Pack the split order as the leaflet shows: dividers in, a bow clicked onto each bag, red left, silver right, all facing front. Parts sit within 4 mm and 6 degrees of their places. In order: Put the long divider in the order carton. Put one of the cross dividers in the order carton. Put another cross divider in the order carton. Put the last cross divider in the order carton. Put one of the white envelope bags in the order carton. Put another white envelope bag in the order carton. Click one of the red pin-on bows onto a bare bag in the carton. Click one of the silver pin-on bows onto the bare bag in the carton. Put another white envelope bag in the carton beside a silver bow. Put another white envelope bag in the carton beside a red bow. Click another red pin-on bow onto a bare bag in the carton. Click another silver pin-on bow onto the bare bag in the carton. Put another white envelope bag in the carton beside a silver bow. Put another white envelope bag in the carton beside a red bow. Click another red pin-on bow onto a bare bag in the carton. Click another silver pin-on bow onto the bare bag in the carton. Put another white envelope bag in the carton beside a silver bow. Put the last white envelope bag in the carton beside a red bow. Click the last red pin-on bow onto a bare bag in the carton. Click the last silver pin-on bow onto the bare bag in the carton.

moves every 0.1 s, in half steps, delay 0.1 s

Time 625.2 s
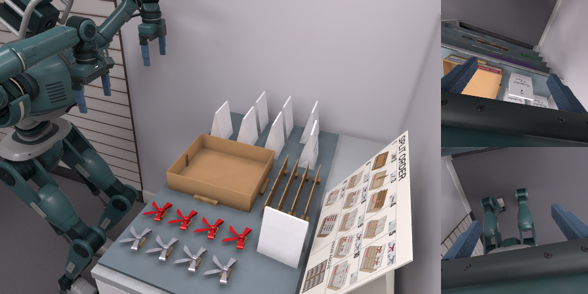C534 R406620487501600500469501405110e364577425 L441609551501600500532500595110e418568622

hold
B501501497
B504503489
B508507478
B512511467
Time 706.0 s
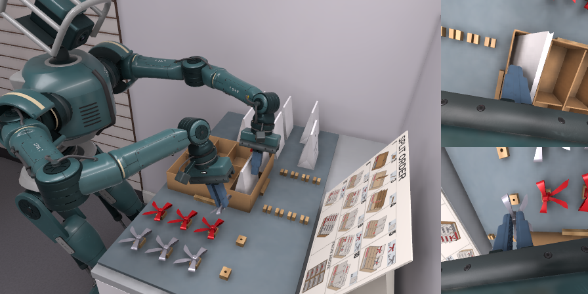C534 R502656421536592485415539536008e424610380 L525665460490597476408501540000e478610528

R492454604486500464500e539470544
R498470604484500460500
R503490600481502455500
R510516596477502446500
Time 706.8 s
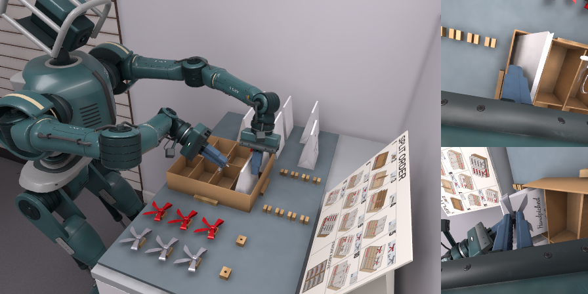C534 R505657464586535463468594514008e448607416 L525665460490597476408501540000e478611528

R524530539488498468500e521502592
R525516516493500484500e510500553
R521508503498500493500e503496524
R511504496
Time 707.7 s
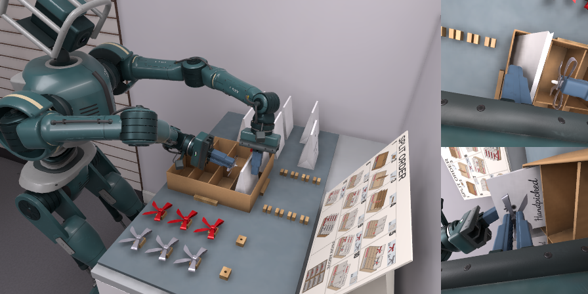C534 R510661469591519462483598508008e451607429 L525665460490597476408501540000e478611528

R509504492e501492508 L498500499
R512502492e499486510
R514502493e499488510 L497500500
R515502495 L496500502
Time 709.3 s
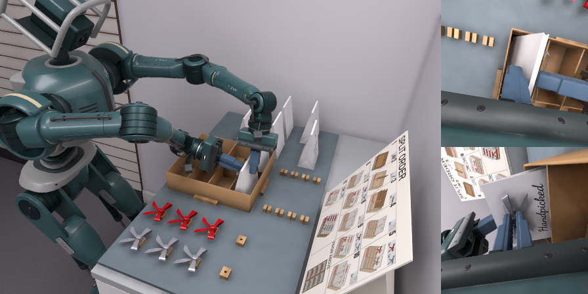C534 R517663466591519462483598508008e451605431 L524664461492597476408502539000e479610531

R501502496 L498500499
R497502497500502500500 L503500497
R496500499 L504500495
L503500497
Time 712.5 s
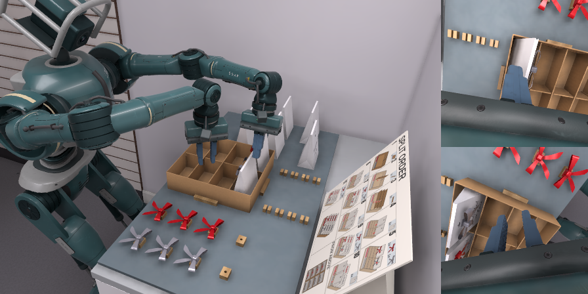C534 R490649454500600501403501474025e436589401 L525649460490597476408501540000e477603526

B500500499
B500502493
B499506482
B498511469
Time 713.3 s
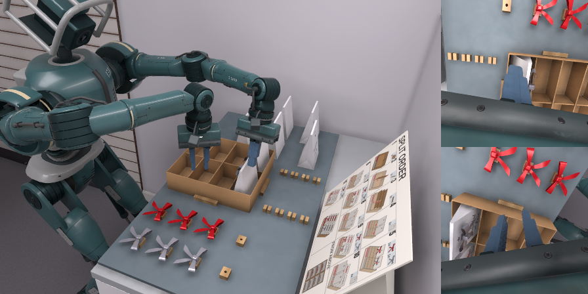C534 R485649446500600501401501487025e425590400 L520649448487597477414501551000e480603519

B497525424
B497526422
B498526423
B498525426
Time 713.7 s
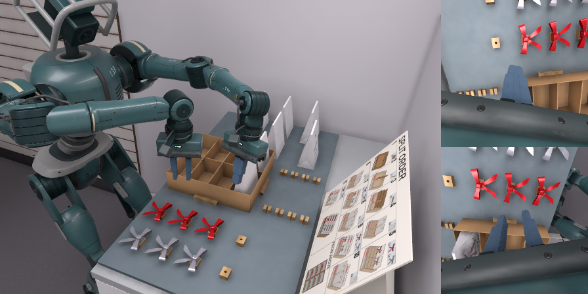C534 R473649435501600501400501509025e404590403 L508649428483597481427501568000e484603506

B498523430
B498521437
B498518446
B498514457
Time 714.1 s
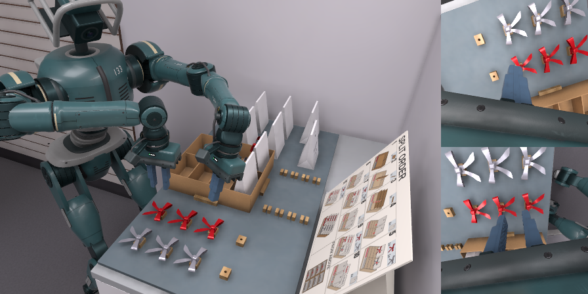C534 R460649426501600501404501529025e386590409 L493649413479597485443501582000e486603494

B498510470
B499505483
hold
hold
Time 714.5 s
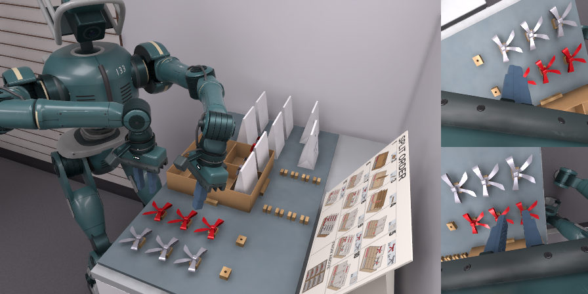C534 R453649423501600501408501538025e378590413 L484649406478597487451501587000e485603488

hold
hold
R497500500 L503492505500496500500
R496500499501500498500 L510484513503488500530
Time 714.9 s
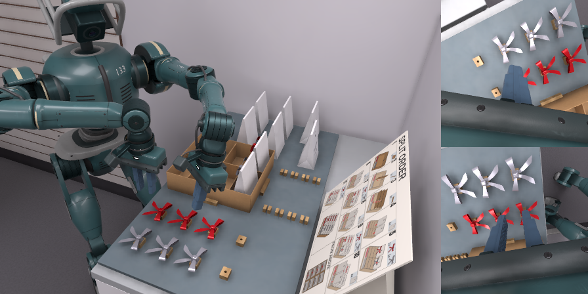C534 R453649423501600501407501538025e378590413 L484649406478597487451501587000e485603488

L524480531506470502500
L539482549510452503500
L558488568515434505500
L571494580516422506500
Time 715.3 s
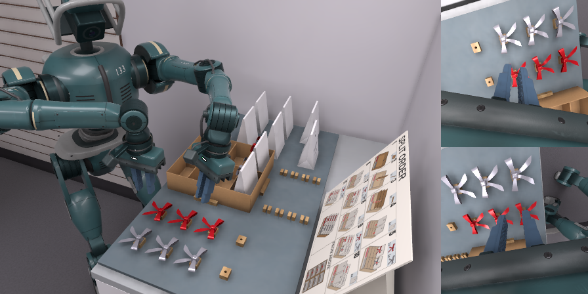C534 R452649423502600501408501538025e377590413 L489646412480597486434497575017e493600495

L576498586519416506500
L578500588520414507500
L578500588520412507500
L578500588519412506500
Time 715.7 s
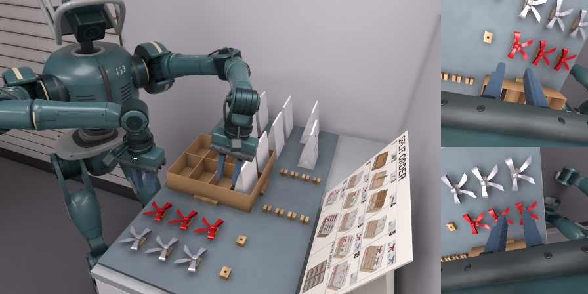C534 R452649423501600501408501538025e377590413 L505645430484598487404487525030e506597512

L576502589517412504500e530484573
L578500588516414503500e524486573
L578500588515412505500e521492571
L578502588513412503500e518494565
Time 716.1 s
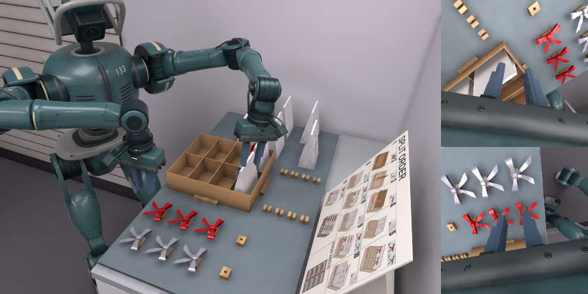C534 R452649423501600501408501538025e377590413 L521645448487599490409484461030e513594528

L578502588514412502500e512494563
L578500588514412502500
L578500588513412500500
L578500588513412500500
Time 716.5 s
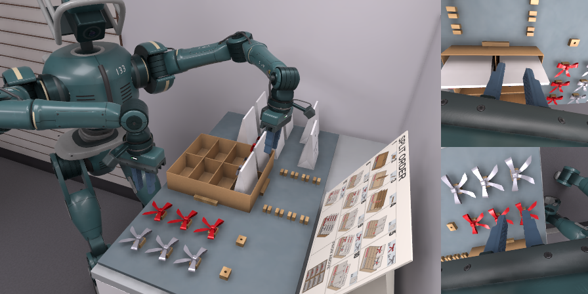C534 R452649423502600501408501538025e377590413 L538645467491599492452489413030e516593541

L578502588510412501500
L578500588508412499500
L578500588508412499500
L578500588507412498500e499500528
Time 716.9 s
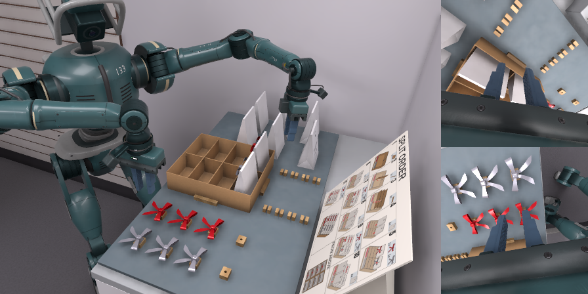C534 R452649423501600501408501538025e377590413 L557645487495600495523496403030e518595554

L579500586508412497500
L577502585508414497500
L570506578505420497500e506520508
L558512568505432497500e505518504
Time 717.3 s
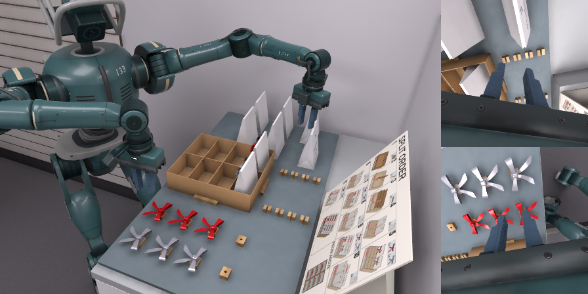C534 R452649423502600501408501538025e377590413 L571645503499600497571499430030e517595556

R499500502 L541518548504452498500
L526520528504472498500
L512514513501486498500
hold
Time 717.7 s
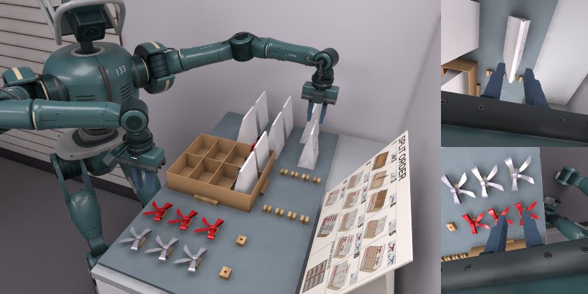C534 R452649423501600501407501538025e377590413 L581649514500600500592500461030e518598556

hold
hold
L500516506
L501532511
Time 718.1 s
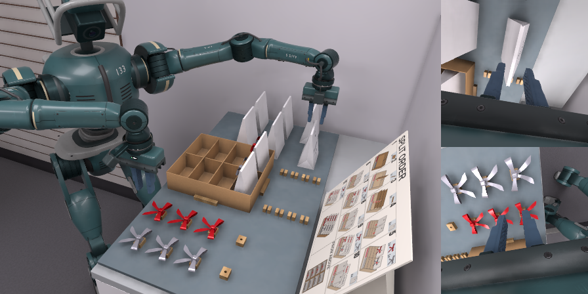C534 R452649423501600501408501538025e377590413 L581649514501600500593499463030e518599556

L499536510
L500528503
L500526500
L500526500
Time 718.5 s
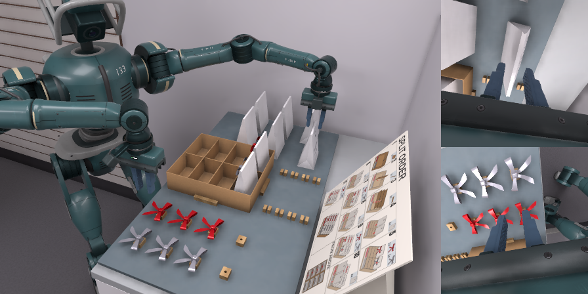C534 R452649423501600501408501538025e377590413 L581656516501600500593499463030e519601559

L500516500
L500506500
hold
L500500500500500500477
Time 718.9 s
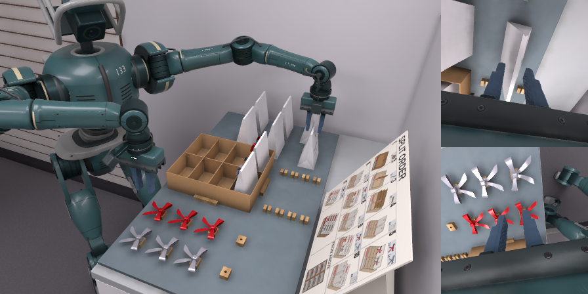C534 R452649423501600501408501538025e377590413 L581659516501600500593499463030e519603559

hold
hold
hold
hold
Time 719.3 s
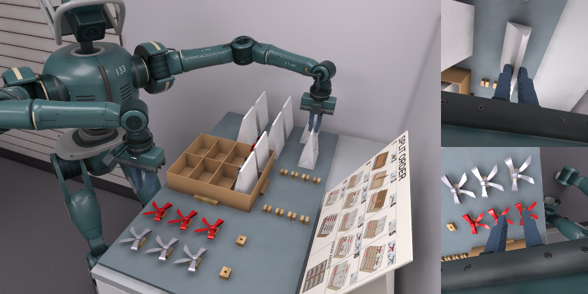C534 R452649423501600501408501538025e377590413 L581659516501600500593499463011e519603559

hold
L500500500500500500496
hold
L500500500500500500504
hold
L500500500500500500504
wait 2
L500492500
L500480500
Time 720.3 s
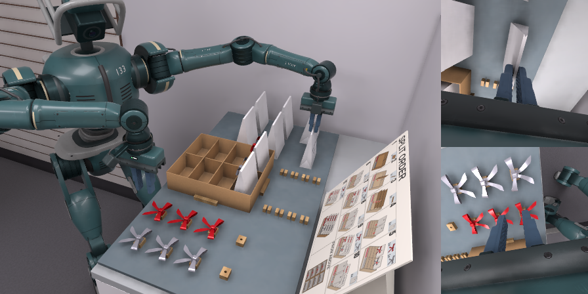C534 R452649423501600501408501538025e377590413 L581659516501600500593499463008e519603559

L500456500500498500500
L500432500
L500406500
L500390500
